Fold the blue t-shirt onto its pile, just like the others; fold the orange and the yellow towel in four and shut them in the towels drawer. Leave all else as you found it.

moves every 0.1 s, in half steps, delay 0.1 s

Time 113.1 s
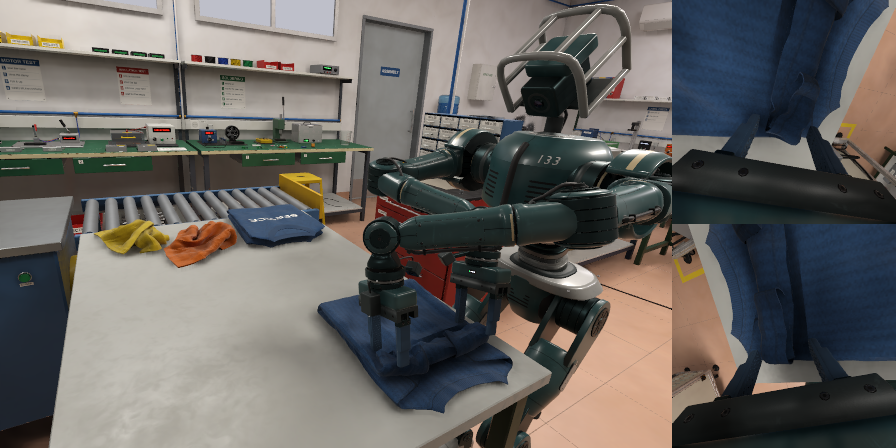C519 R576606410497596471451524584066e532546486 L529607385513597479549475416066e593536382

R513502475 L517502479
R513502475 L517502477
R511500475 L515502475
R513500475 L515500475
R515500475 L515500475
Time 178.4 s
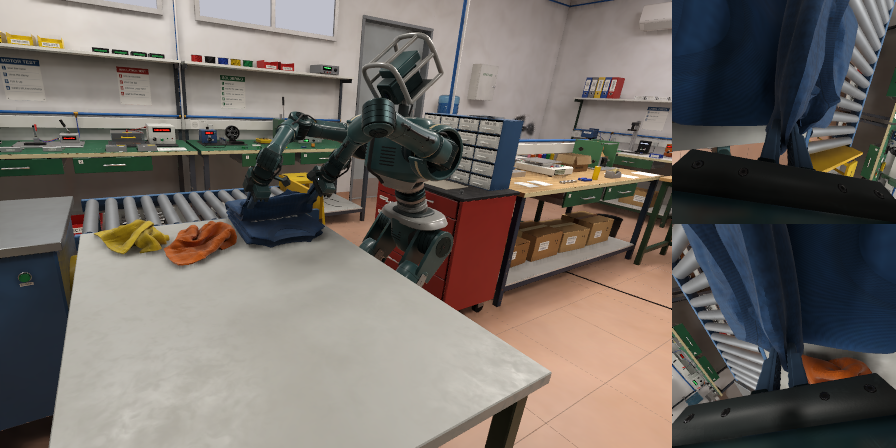C519 R429590554462581544541558430011e464526600 L476592581449579535459442570010e527510501

R500516496498500500500 L502516498e496502502
R500508498
L500502500
hold
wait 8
R500500500500498500507 L500500500500500500507
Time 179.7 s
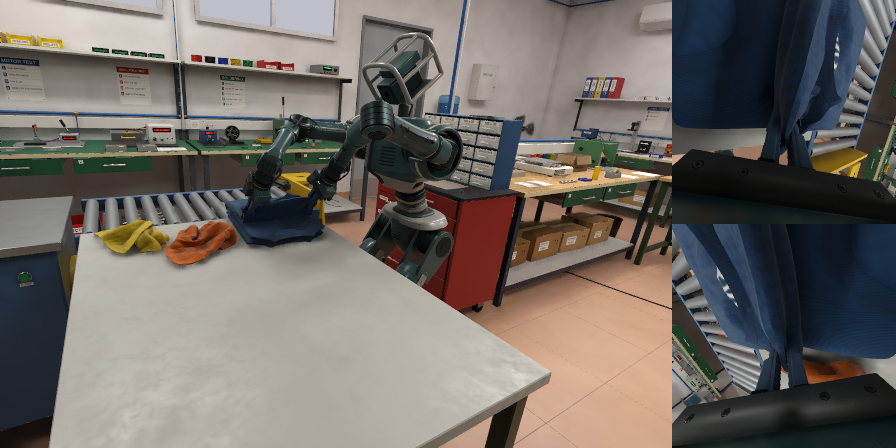C519 R429594553462582544541557429011e464528599 L476595580450580535458443571010e526512501

R500500500498500498500 L500500500498500498500
R498498502496502496511 L500498500496502496510
R498498502492502492500 L500498500492502494500
R500496502490502491514 L498496500491502489514
R500496502489502489500 L498496500489502487500
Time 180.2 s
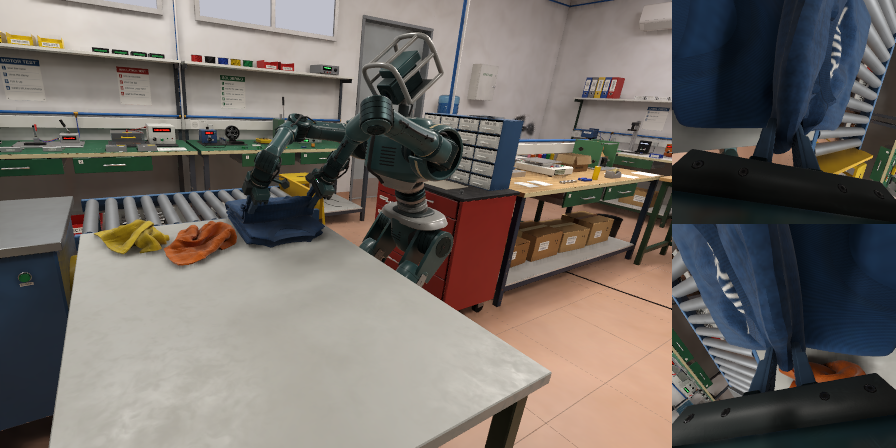C519 R429594553465584542543554427022e463528601 L476595580453582533457446573021e525509504

R498496504487502487519e484486527 L498496500487502487519e495454550
R498496504479500485500 L496494502479502487500
R498494506473500484519 L496492504473500484519
R498494506471500482500 L496494506471500482500
R498496506471500482516 L498496506471500482516
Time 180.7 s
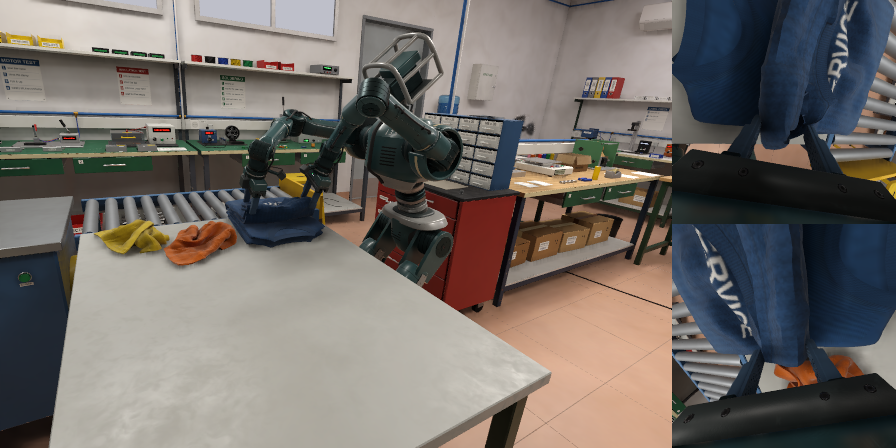C519 R429592554478594524548532418063e458525610 L475593581466593516452468582062e523498518

R498498506471500482500 L498498506471500482500
R496500508471500482512 L496498508471500484512
R496502508471500482500 L496500508471500484500
R496502508471500480505 L496502508469500482505
R498504506471500480500 L496504506469500482500e477524559
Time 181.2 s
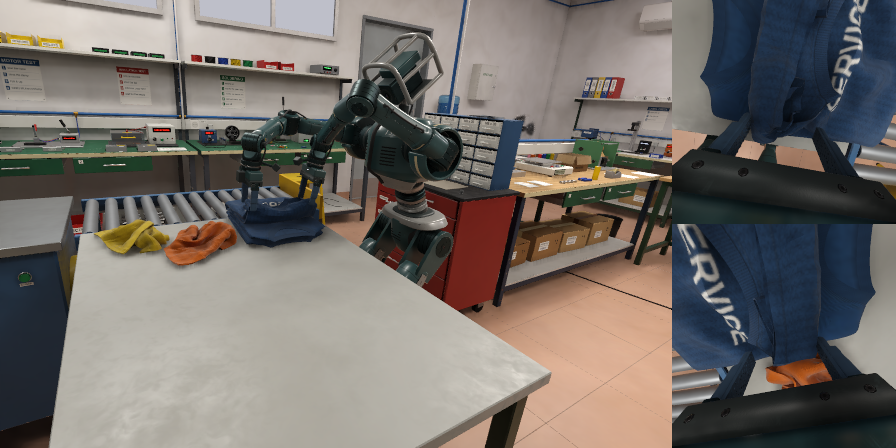C519 R428591556494600497551501414088e451526627 L474592583481598490450499586087e518499532

R498510506471502482500 L496508506471500484500e475536549
R498512504477500487500 L498512504477500487500e478540535
R498514502484500491500 L498512502484500491500e485532525
R500508500492500496500 L500508500492498496500e493516514
Le498506504
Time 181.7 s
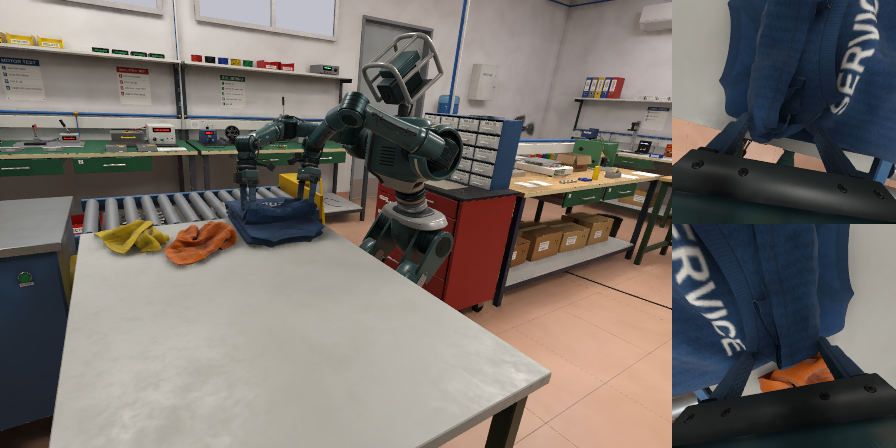C519 R427594557506597477549477416088e449532639 L474595584493595470451523584088e512507544

L500500500
R500500500500500500500
hold
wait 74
R504500496498500498500 L502500494498500500500
R509500490498500498504 L505500488498502498504e497508488
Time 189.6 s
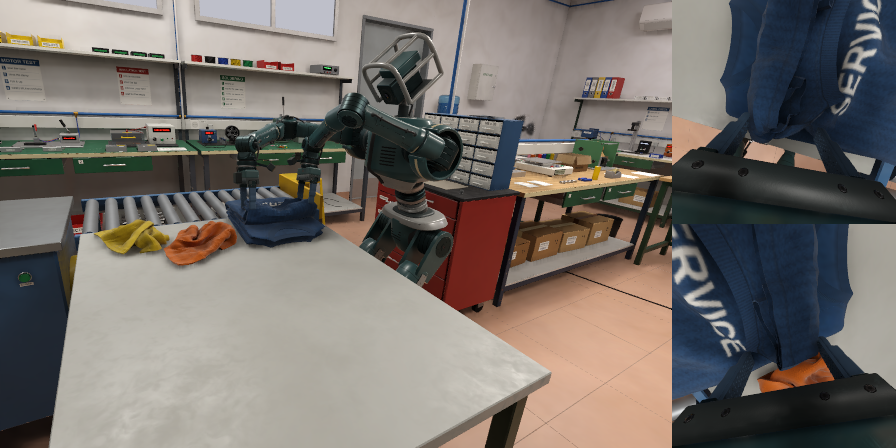C519 R427594557506597476549476416088e449532640 L474595584494595469451524584088e512508544

R511500487496500498500 L505498482496500498500e497510480
R515500481496500498506 L507498478496500498503e497510478
R517500481494500498500 L509498478496500498500e499508478
R517500479494500498500 L509498478494500498500e499508480
R513500479494500498500 L511500479494500498500
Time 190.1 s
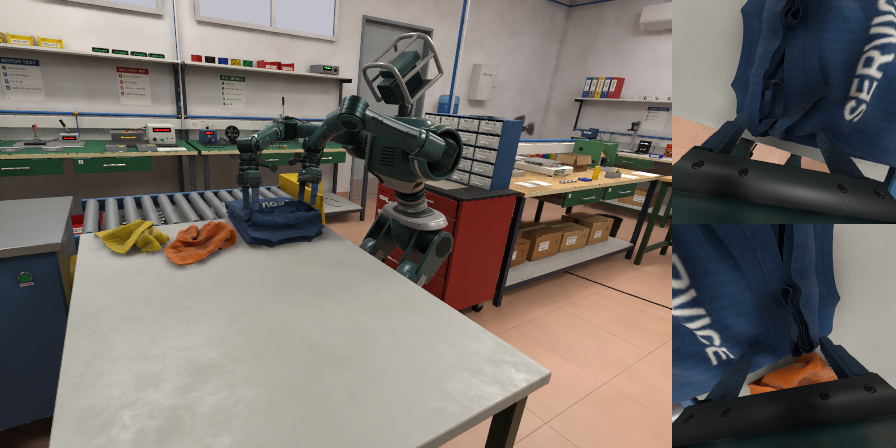C519 R431594552508596472549472417094e449533639 L476594579495594466451528583095e511510540

R513498479496500496504 L511500477494500496504
R513498479496500496500 L511498477
R513498479494502498500 L513498477496500498500
R513498479494502498500 L513498479494500498500
R513498479494500498504 L513498479492500496503
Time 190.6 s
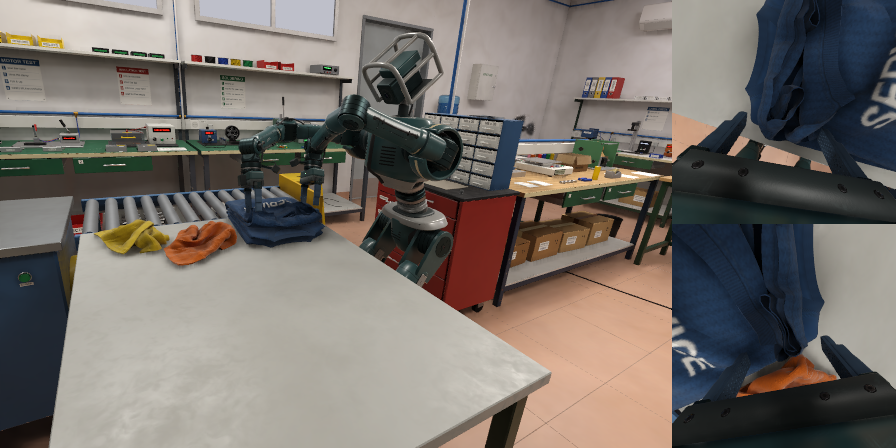C519 R434593547511594468548467418098e449534636 L479594573498593462452532582099e512509536

R513498477494498498500 L511498479494500496500
R513498477494500496500 L511498477494500496500
R513496479494500496500 L513496477494500498500
R511496479494500498500 L513496479494500498503
R511498483496500498500 L511498483496500498500
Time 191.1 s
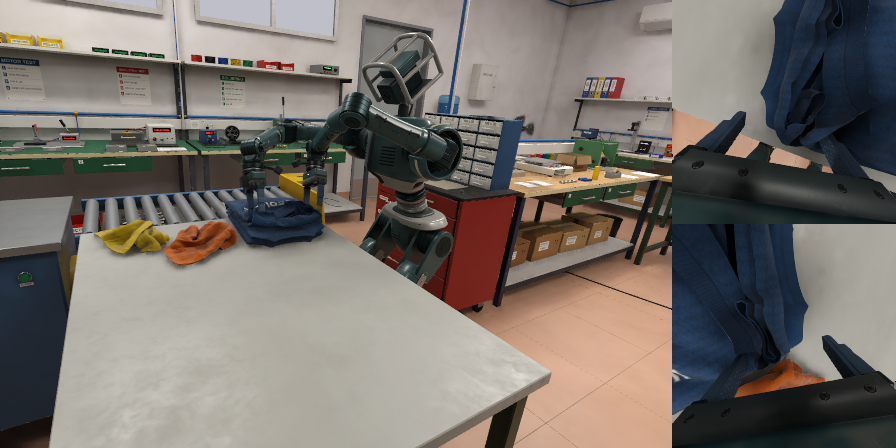C519 R438592541514592463546461421102e449535634 L482593567501590457453538580105e513508534

R509498488498500498503 L507498488498500498500
R502498494 L502498494
L502500498
R500500500
hold
hold
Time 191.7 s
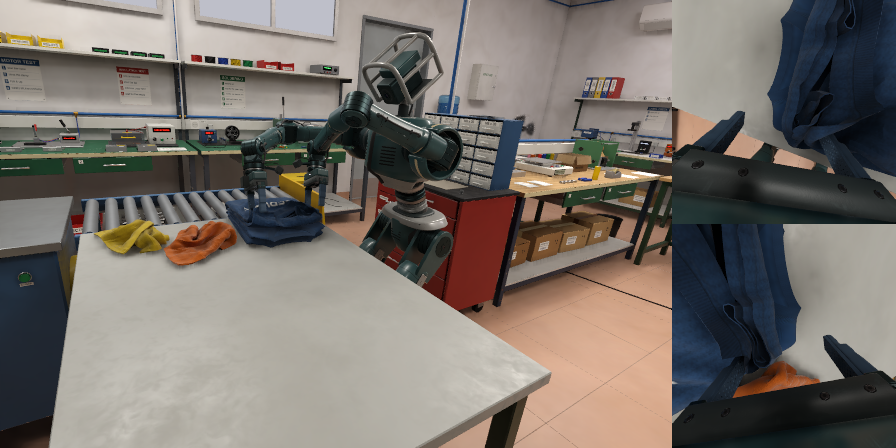C519 R439592538515591462546459421105e450536632 L484593565502590455454540579105e514507532

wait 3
R502500496 L502500496
R507500490 L505500490
R513500483 L507500482
R515500479 L509500476
R515502479 L511500475
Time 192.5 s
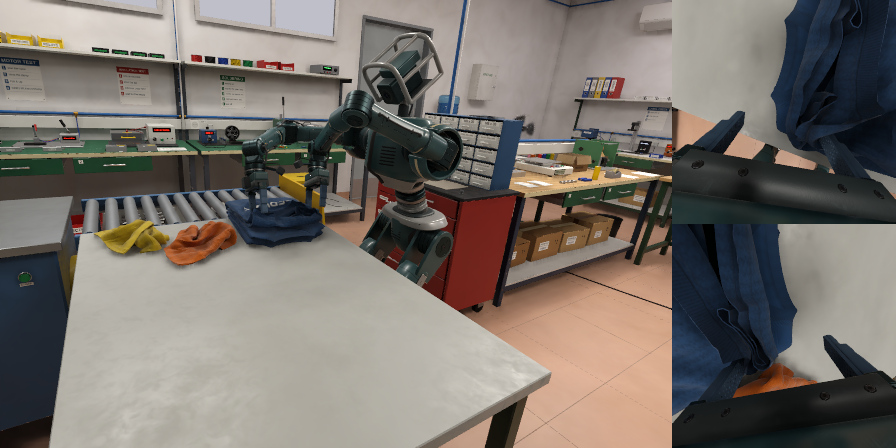C519 R441592536515591462546459421105e450536630 L485593562502590456454540579105e514506530

R515502479 L513500477
R517500477 L513500477498498498500
R515500477 L513500475
R513500477 L513502475
R513502479e507494482 L513502477
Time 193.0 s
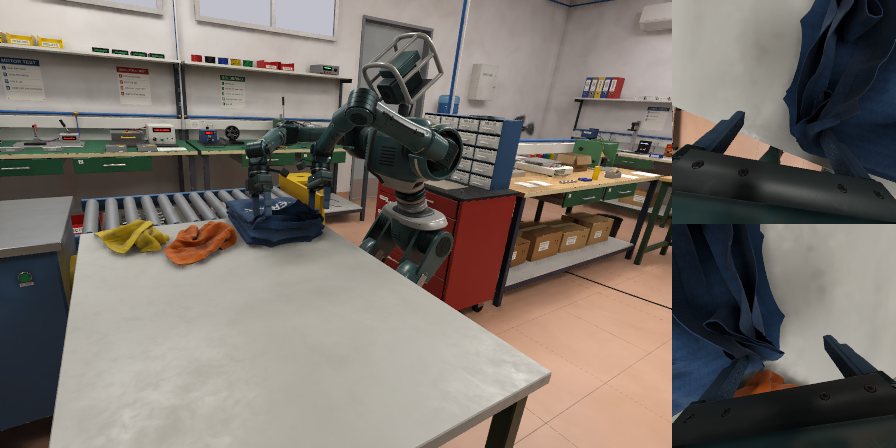C519 R445592530515591462546459421105e451536625 L488593555503589455454541578105e517505525

R515502477 L513500477
R513500477 L513500477
R513500477 L513502477
R513502479 L513502477
R515502477 L513502477
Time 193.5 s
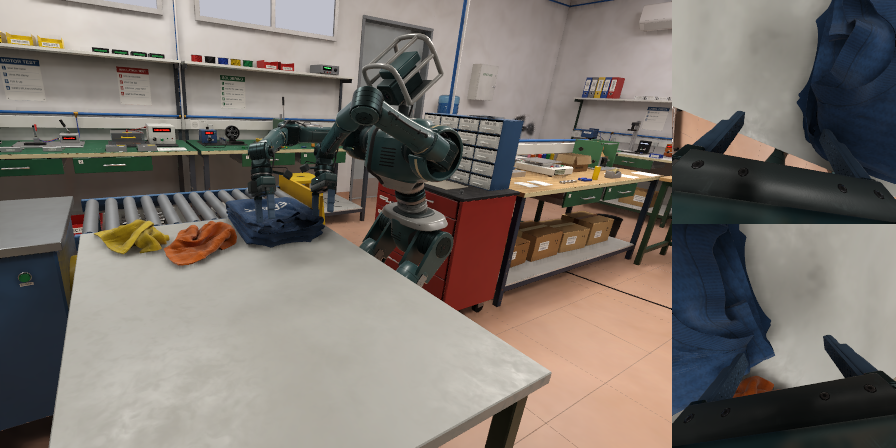C519 R449593524515591462546459421105e453536619 L492594549503589455454541579105e519503519

R513502477498500502500 L513502479
R513502477 L513502479
R513502479500500500500 L513502477
R515502477 L513502477
R513502477 L513502477e511490485
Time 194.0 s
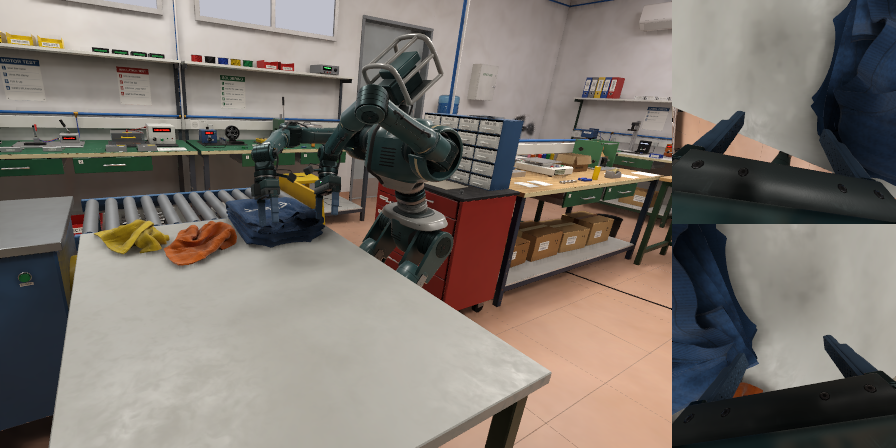C519 R453593518515591461546459421105e455536613 L496594543503589455454541579105e523502514

R513502477 L513502477
R513502479 L513502479
R511504481 L511502483
R507502486 L509500486
hold
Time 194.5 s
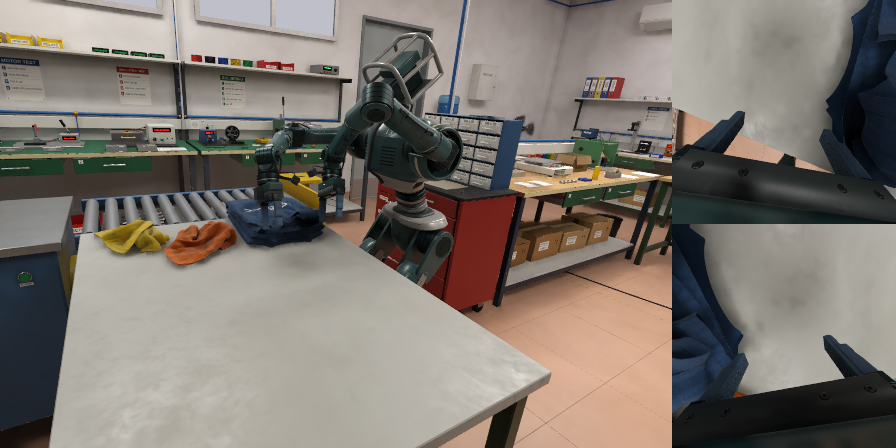C519 R456594512515591462546459421105e458537607 L499595538503589455454541578105e525501510

hold
R500500500
hold
R500496498500500500497 L500498498500502500497
R504484494502502500500 L505486488504506498497
R507468490506506500496 L511472477508510496500
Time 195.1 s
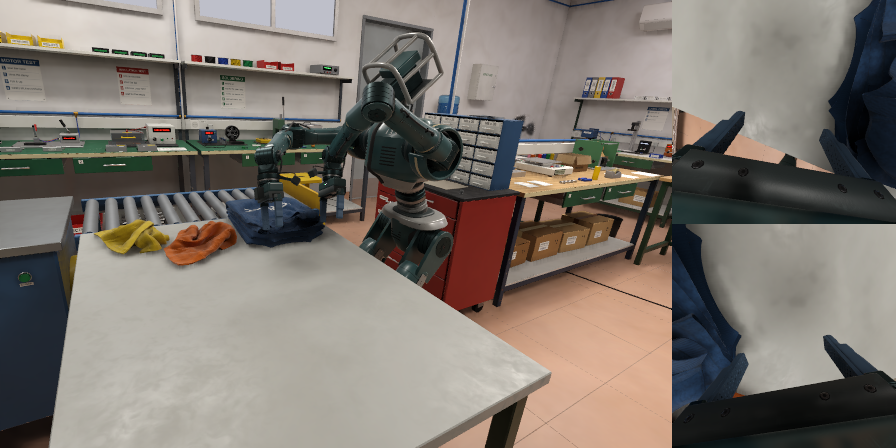C519 R456594511515591461546459421103e459537607 L499595537502589455454541579102e526500509

R511452489508510500500 L518456463514516495500
R511444489510514501500 L523448455516524495495
R508452492510522501500 L525456453514528495500
R504466498508530498495 L525468453510530495497
R502476504506534496500 L521474455508532494500
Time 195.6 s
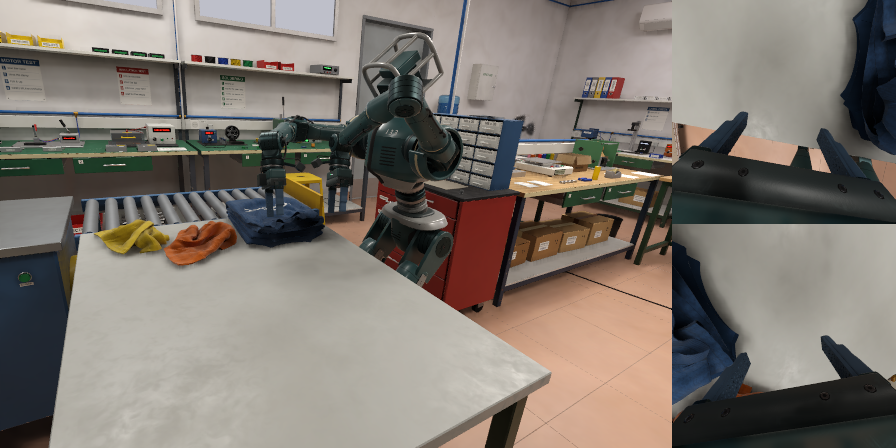C519 R458582509510594467537465414099e462529602 L504584527499594465470533590097e544496494

R502476506504536496500 L521476455508532494500
R502476506506536496500 L521476455506532494500
R502478508506534496495 L521478455506532496495e574510468
R499480510506534496500 L518480457506532496500
R499482514506536496497 L518482457508532494497
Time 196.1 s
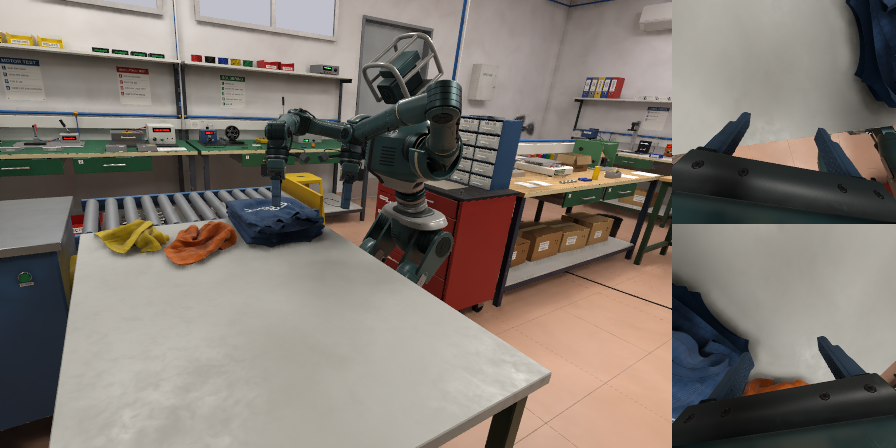C519 R459576510503595470506470405089e463523602 L510577515494596474500526596089e564498482

R499482516506536496500 L518484457508532494500
R497484518506534498500 L518484459506532496500
R495486522504534498500 L516486461506532496500
R495490524504536496495 L516488461506532494495
R492490528506536496500 L516490461508532494500
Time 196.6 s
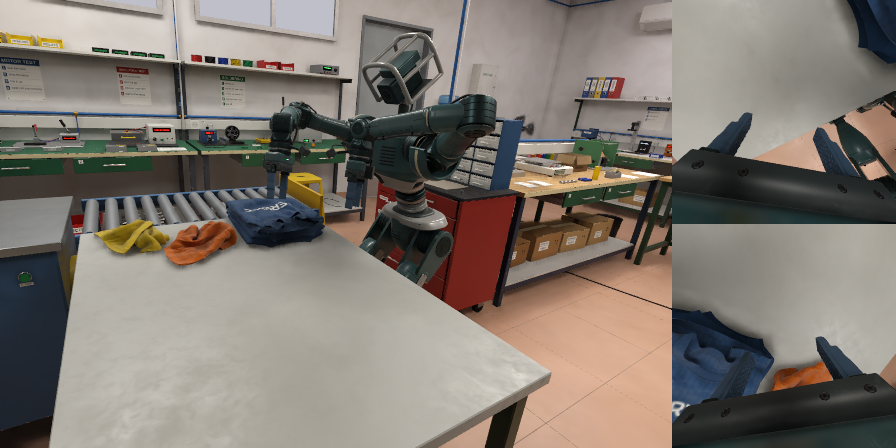C519 R459571515497597475474475407086e463517604 L515573504491598483529519594086e583505475

R492492532506536496500e499476516 L514492461508532496500
R490494535506534496500 L514494463506532496500
R488494537506534496496 L512494467506532496496e530518498
R488496533504528496500 L508496472506526496500e520510499
R493500526502520496500 L507500480504518496500
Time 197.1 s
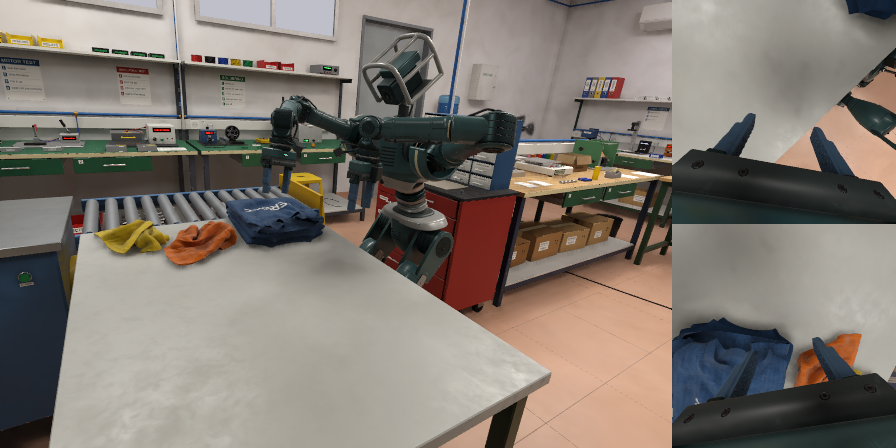C519 R456569524493598482444481420077e462512609 L519571494491599493556511582077e594513473

R495502516502510498500 L505500490502510498500
hold
hold
hold
R501506510502504498503
R505514520504510498508
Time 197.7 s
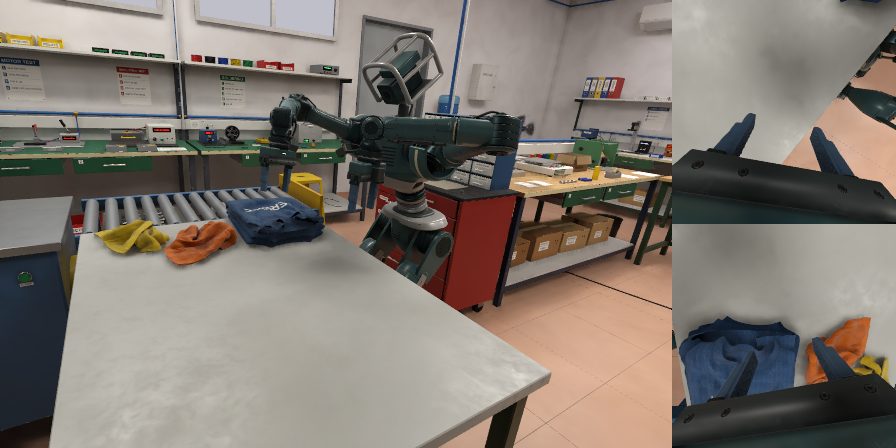C519 R455569527493598484436483425077e461511611 L520571491492600496564508577077e596514473

R508524531506514496500
R512532537508518494505
R512538539510520495500
R510538537510520495504
R510540535508520494500
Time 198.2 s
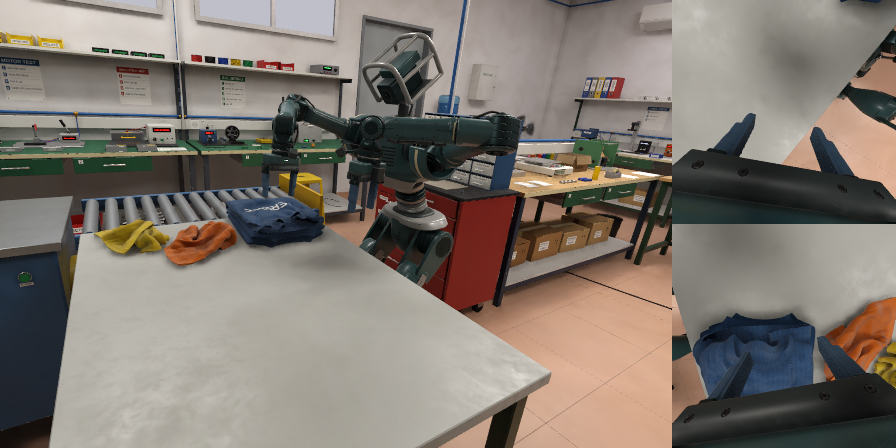C519 R457576535495599491426490433090e459511615 L520571491492600496564508577077e596514473

R508542531508520494505
R508542527508520494500
R509544525508518494500
R507546524506512496500
R505548520
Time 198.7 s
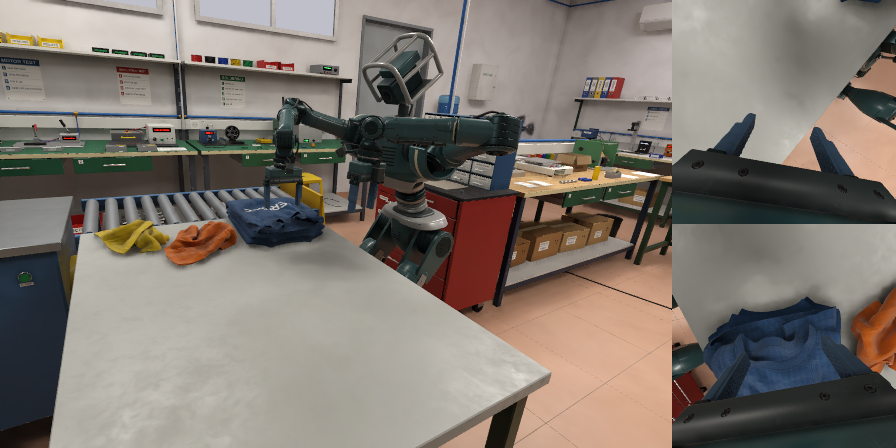C519 R460588543499600499415499448099e457515616 L520571491492600496564508577077e596514473

R505550514
R504550508
R502540502e498516494
R500530500e500510494
R500516500e500504498
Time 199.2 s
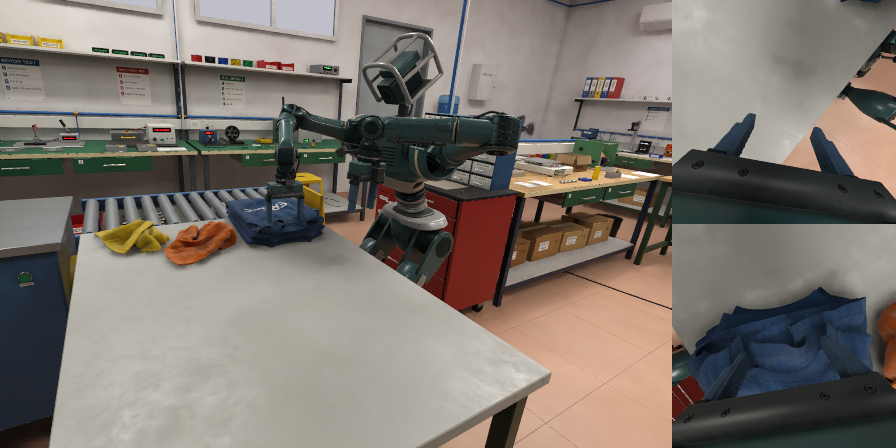C519 R461599547500600500414500450099e456520617 L520571491492600496564508577077e596514473

hold
R500500500
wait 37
R500502500
R500504500
R500504500
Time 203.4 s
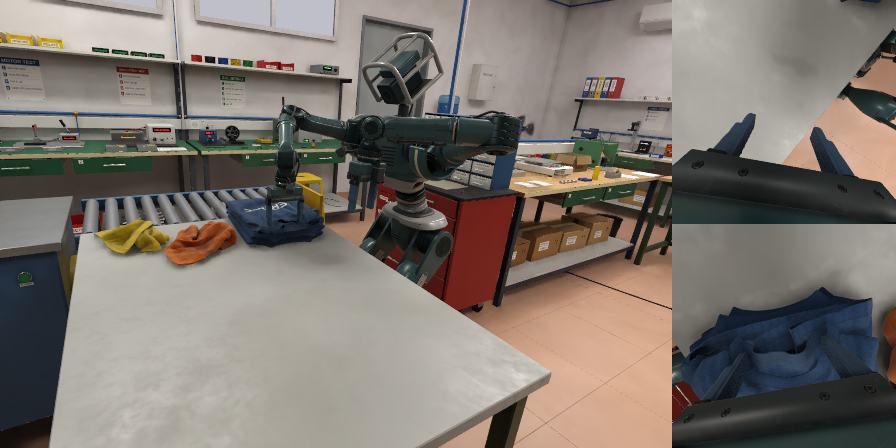C519 R461602547500600500414500450099e456521616 L520571491492600496564508577077e596514473

R500504500
R500504500
R500504500
hold
R500504500
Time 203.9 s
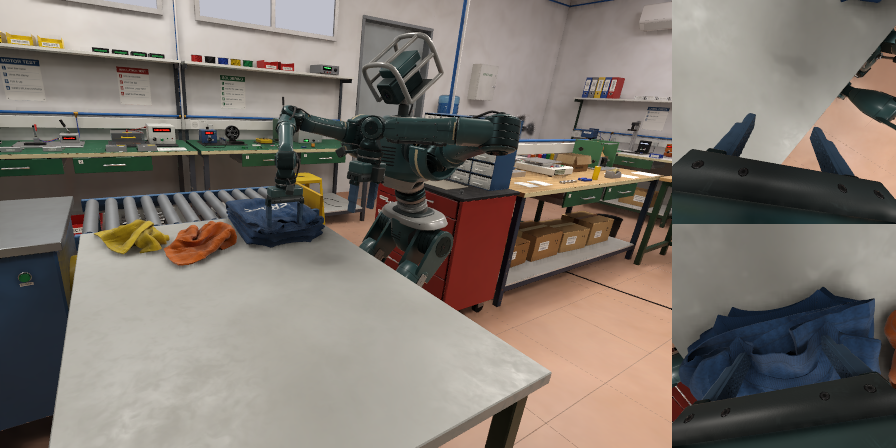C519 R461603547500600500414500450099e456522616 L520571491492600496564508577077e596514473

R500504500
R500504500
R500504500
hold
R500504500
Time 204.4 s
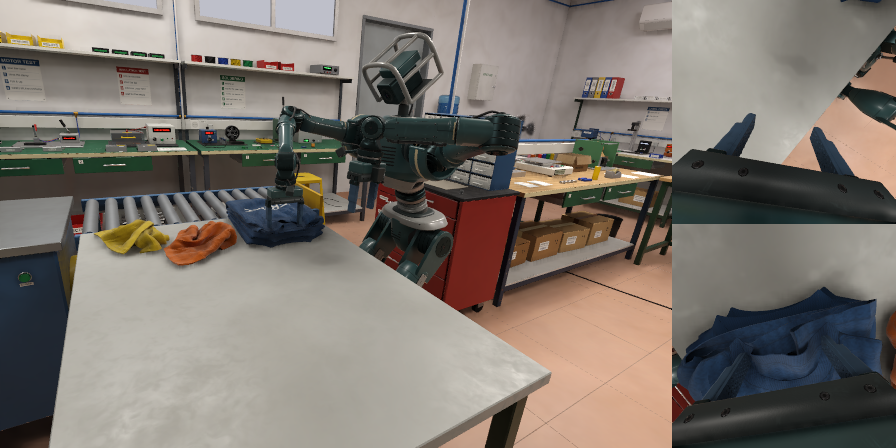C519 R461604547500600501414500450099e456522616 L520571491492600496564508577077e596514473

R502504498
R502504496
R502502494500500500506
R504502494
R504504494
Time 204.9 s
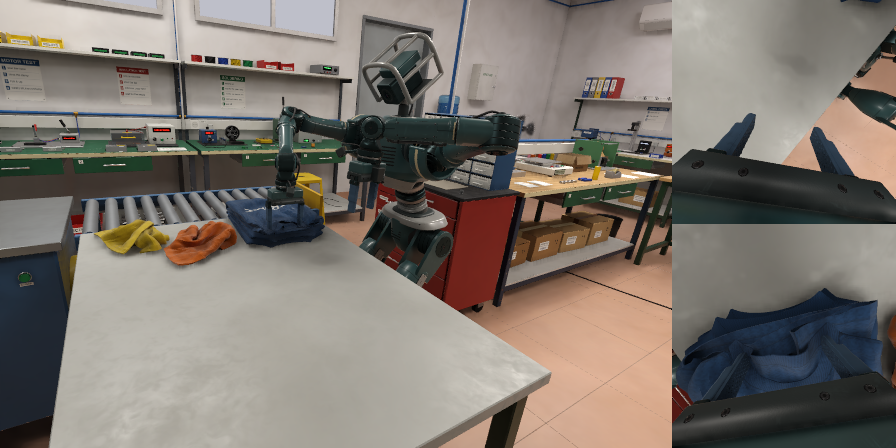C519 R461605546500600501414500450103e456522615 L520571491492600496564508577077e596514473

R502504494
R502502492498500500505
R504500492
R504498494
R504494494
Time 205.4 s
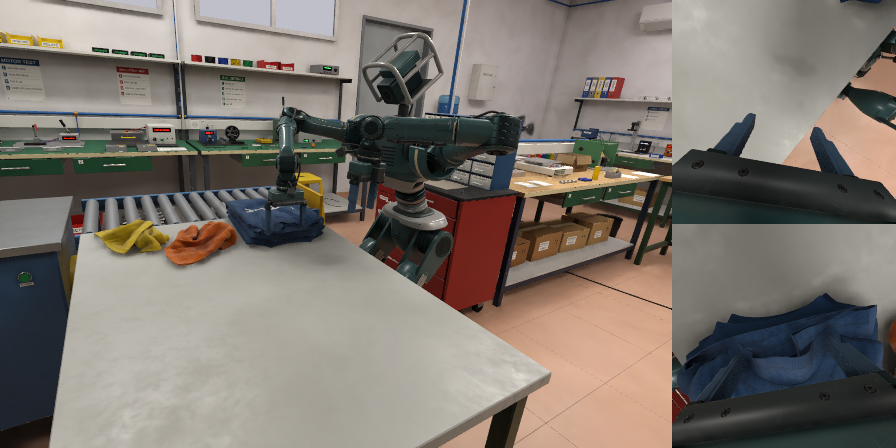C519 R462605544500600500414500450110e456523614 L520571491492600496564508577077e596514473

R502492494
hold
R500500500
R500504500
hold
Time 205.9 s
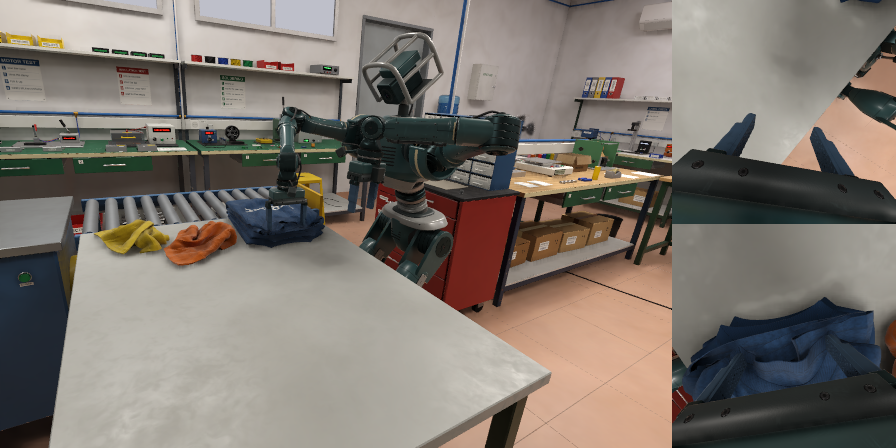C519 R462604543500600500414500450110e457523613 L520571491492600496564508577077e596514473

R500502500
hold
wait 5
R500492500
R500484500
R498478502
